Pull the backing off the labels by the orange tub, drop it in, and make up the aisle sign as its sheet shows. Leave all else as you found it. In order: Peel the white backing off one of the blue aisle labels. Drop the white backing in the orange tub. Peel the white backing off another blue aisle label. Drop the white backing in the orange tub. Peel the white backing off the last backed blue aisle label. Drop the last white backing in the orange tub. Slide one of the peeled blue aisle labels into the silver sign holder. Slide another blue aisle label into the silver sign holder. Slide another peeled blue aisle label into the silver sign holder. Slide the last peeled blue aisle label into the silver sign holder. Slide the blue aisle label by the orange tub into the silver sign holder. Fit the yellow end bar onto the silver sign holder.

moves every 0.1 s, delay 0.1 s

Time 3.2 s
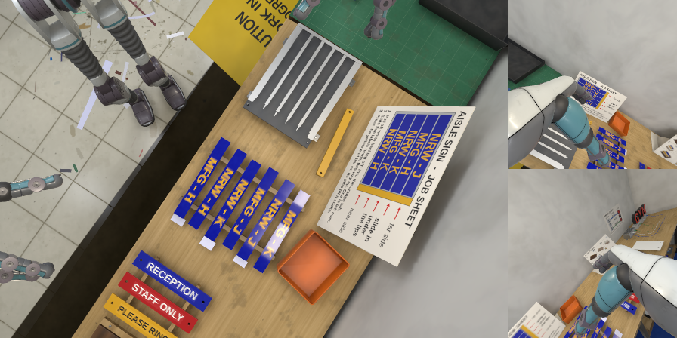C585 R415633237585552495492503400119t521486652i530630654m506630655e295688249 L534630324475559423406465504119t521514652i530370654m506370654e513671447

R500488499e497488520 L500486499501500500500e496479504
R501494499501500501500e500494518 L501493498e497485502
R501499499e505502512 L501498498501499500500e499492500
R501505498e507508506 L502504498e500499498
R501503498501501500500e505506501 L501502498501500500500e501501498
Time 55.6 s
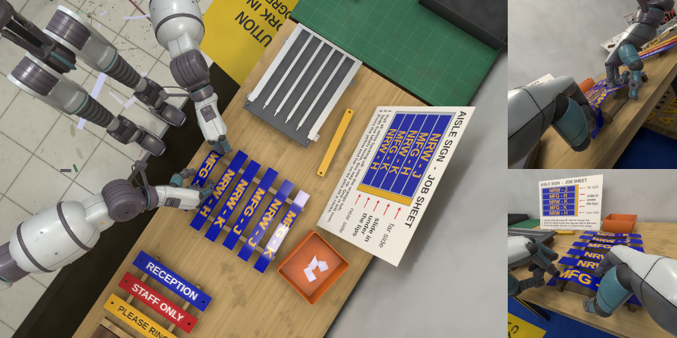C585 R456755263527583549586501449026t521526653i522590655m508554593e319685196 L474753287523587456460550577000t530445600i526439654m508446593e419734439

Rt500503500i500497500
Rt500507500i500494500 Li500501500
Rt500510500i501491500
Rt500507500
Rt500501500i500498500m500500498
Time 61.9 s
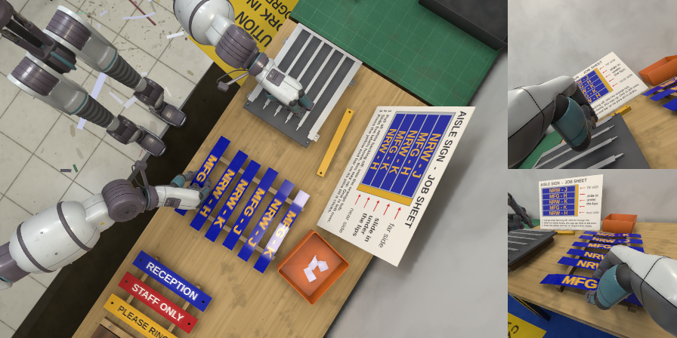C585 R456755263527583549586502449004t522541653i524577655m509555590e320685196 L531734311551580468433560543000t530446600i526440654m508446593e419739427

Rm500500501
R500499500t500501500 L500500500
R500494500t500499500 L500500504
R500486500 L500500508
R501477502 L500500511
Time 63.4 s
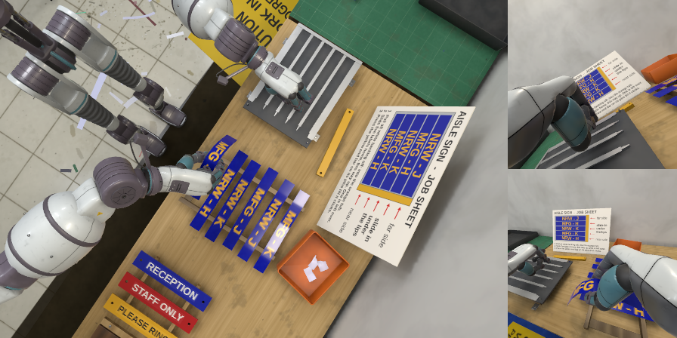C585 R475716274529582548586500448006t521539653i524576655m509555591e344679192 L530734316551580468433560543000t530446600i526440654m508446593e417738431

R553496513499501496500e550515515
R552499513499501496500e548514517
R552498514499502496500e547513519
R552498513499502496500e546510520
R549502512499502497500
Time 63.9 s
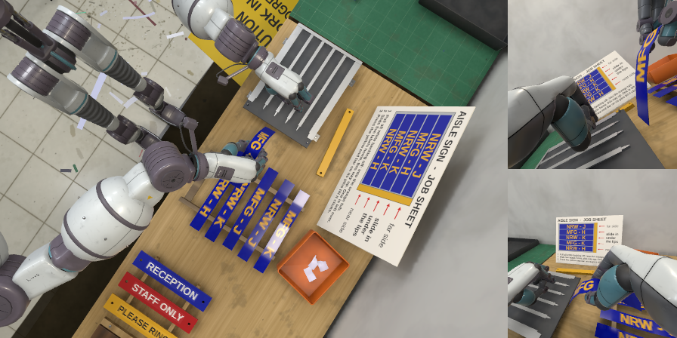C585 R500714280534581547585495447005t522539653i524576655m509555591e364684199 L530733316551580468433560543000t530446600i526440654m508446593e418738431

R533516505499501497500
R515530496
R497536486e485514502
R489532481e478509497
R486529479e476507496
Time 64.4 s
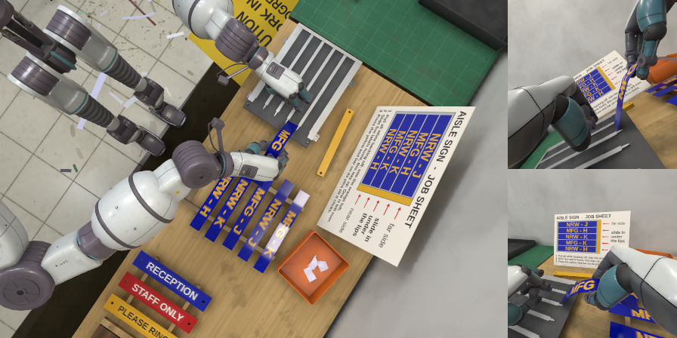C585 R510727279537581546584492447005t522540653i524576655m509555591e370690205 L530733316551580468433560543000t530446600i526440654m508446593e418738431

R488528481e478507497
R490527485e482507499
R493525489e487507501
R495521492e491506502
R496517494e493505501
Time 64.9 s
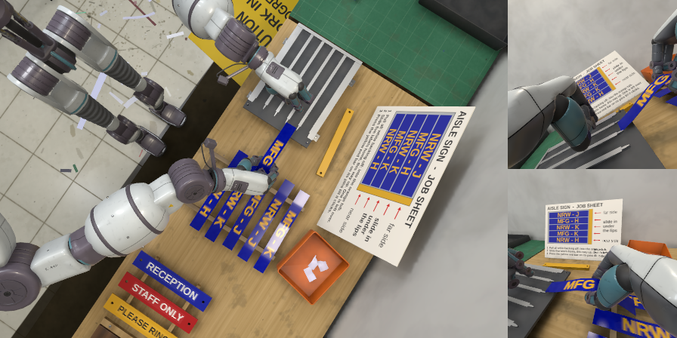C585 R505740272537581546584492447005t522540653i524576655m509555591e362694204 L530733316551580468433560543000t530446600i526440654m508446593e418737431

R498509496e496503501
R499504498e499501501
R500500500
hold
hold
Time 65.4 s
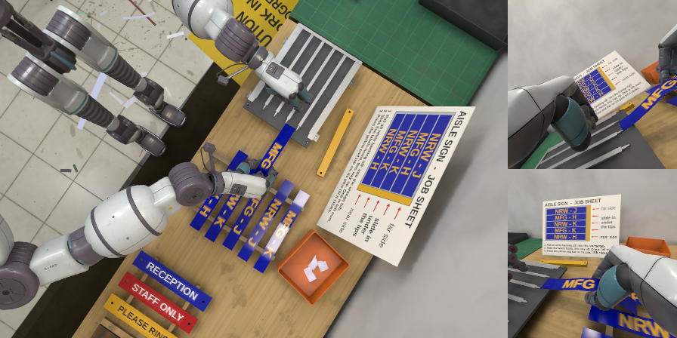C585 R504742271537581546584492447005t522540653i524576655m509555591e361694204 L530734316551580468433560543000t530446600i526440654m508446593e417737431

hold
R502502501 L497500494
R504504503 L493502488
R504505504 L488504478
R503504504 L485507473
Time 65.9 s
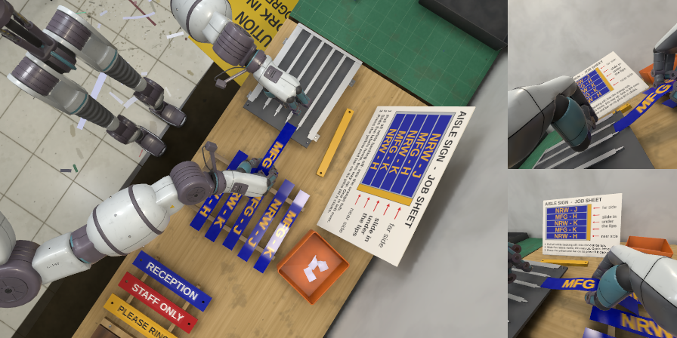C585 R506744272537581546584492447005t522540653i524576655m509555591e362695205 L528734311551580468433560543000t530446600i526440654m508446593e416740427

L486511476
R500501501 L490516484
L495517492
L498516497499500500500
Rt500498500i500502500 L499515499
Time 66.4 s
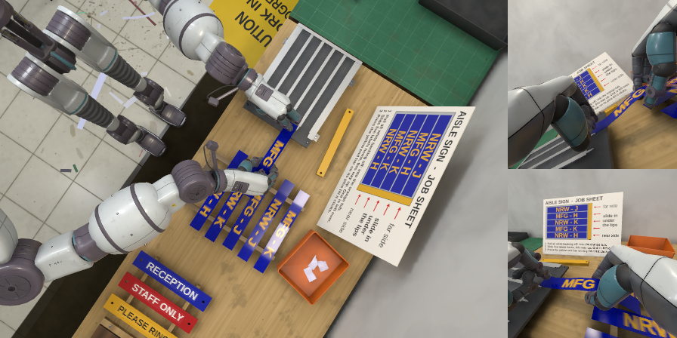C585 R506744272537581546584492447005t522540653i524576655m509555591e362696206 L524742303551580468433560543000t530446600i526440654m508446593e409743419

Rt500496500i499504500m500500501 L500514500
Rt500494500i499506500m500500502 L501510500
R500500499 L501507500
R498500495500500501500
R495499489501500503500 Li500501500
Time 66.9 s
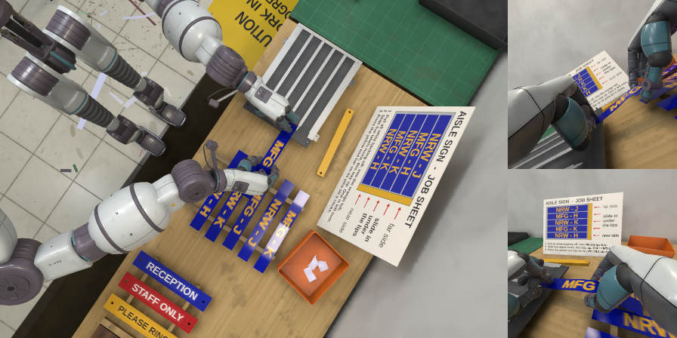C585 R506744272537581546584492447014t521534653i523582655m509555593e362696206 L523745303551579467433561542000t530446600i526439654m508446593e407743418

R492497484502500504500 L502506500
R490496482503500504500
R491496484502500503500e492484487 Li500503499
R493497486502500503500e494486489
R497498492e497491494 L504507503i501504499
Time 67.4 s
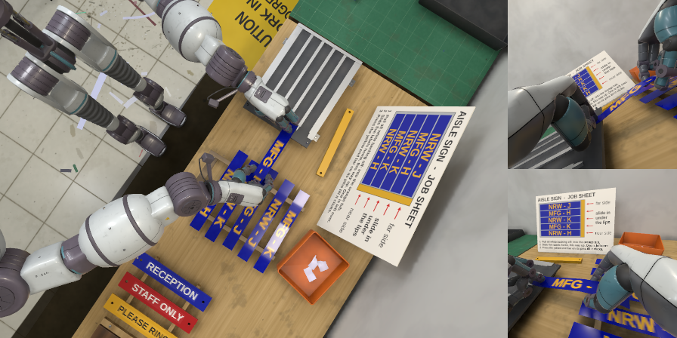C585 R501743264532581549584499446015t521533653i523583655m509555593e358689200 L523745303551579467433561542000t530445600i525438654m508446593e407744418

L506508506
R503499502 L508510509501499501500i501504499
R504500505 L510512512i500505498
R506500508 L512514514
R508500509 L513516515
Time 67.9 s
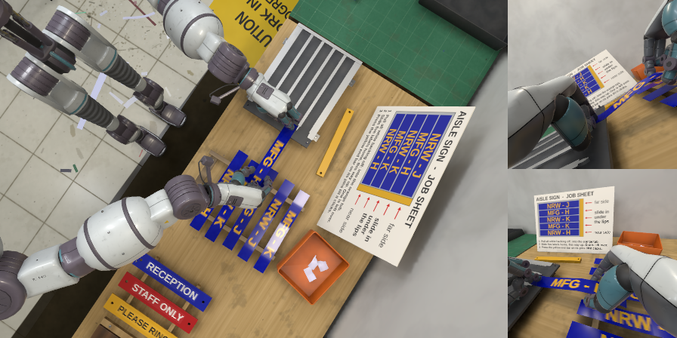C585 R500743264532581549584500446015t521533653i523583655m509555593e358688200 L525745306551579466433561542000t530445600i525436655m508446593e408743420

R509500510 L514516517i502510497
R509500510 L515516519i502512496
R509500509 L517516520i502512496
R510500509 L517516520i501510497
R509500508 L517516520i501511496e511492517
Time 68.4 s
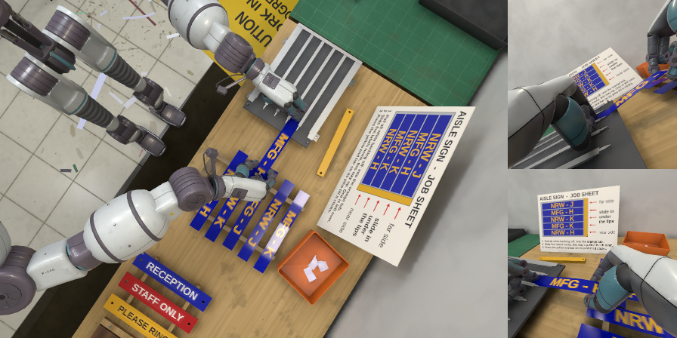C585 R504743270532581549584500446015t521533653i523583655m509555593e363691203 L530745314552578466434562542000t530445600i525434655m508446593e411740429

R508500507 L516514518i501512496e511492516
L511500511i502513496e512493511
L504487502i502513496e511496504
L492481485i502513495e506503489
L482479471i501508497e499509475
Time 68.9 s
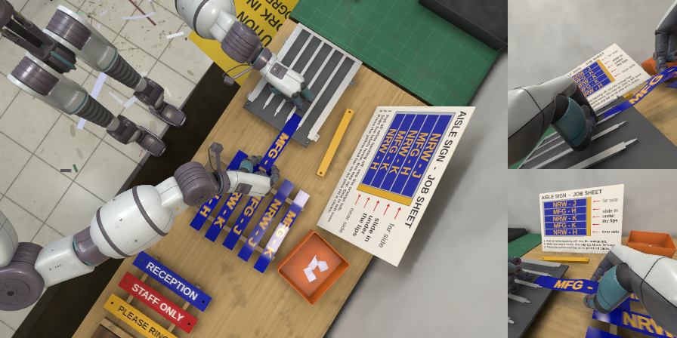C585 R506743272531581549584500446015t521533653i523583655m509555593e365692204 L533741317551580467432561542000t529446600i526443653m508446593e416738432

L479487469i500501500e493511472
L484494477i500498501
L491500488i500497501
hold
hold
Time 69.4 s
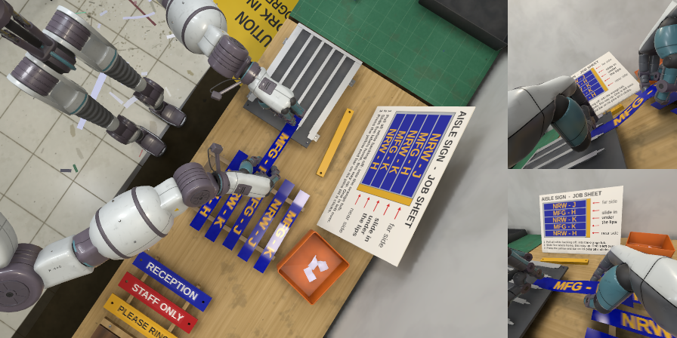C585 R506742272532581549584500446015t521533653i523583655m509555593e365692204 L526738307551580468432560542000t530445600i526441654m508446593e413741423

Li500501500
Li499500500
hold
L500502500
R499503500
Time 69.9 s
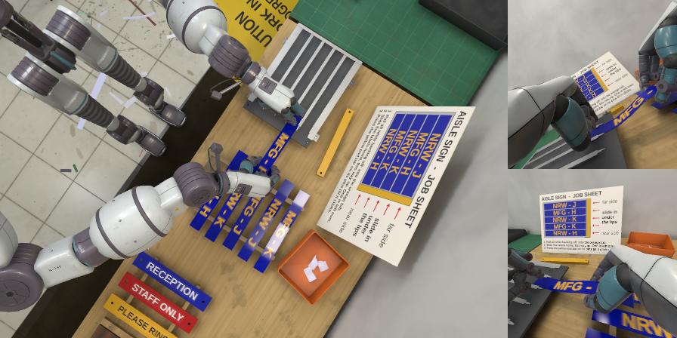C585 R506742272532581549584500446015t521533653i523583655m509555593e365692204 L526738307551580468432560542000t530445600i526440654m508446593e413741423

L500502500i500501500
hold
hold
hold
L499509499i500501500
